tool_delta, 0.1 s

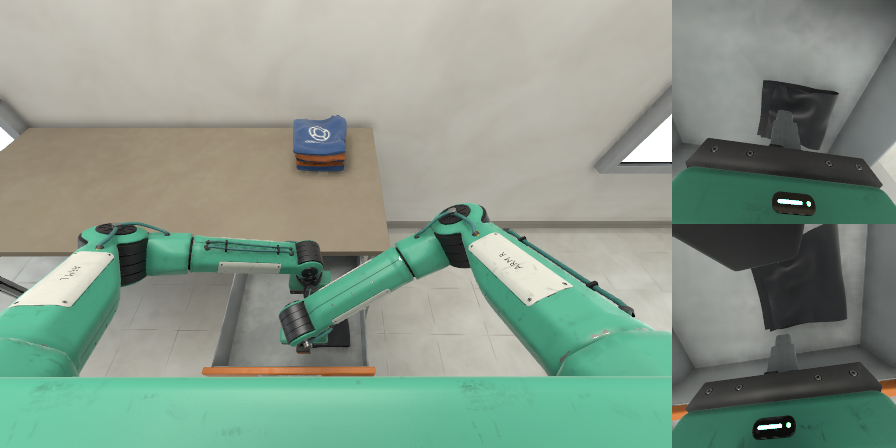R -76 778 205, 0 99 11, 100 0 0, 0. L -70 780 322, 0 100 -7, 100 0 1, 0. Base. Head 0 52. Camera 1519, 0 79 61, 100 0 0

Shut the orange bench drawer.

R499501495500500500501 L499501495500500500500 B500500500
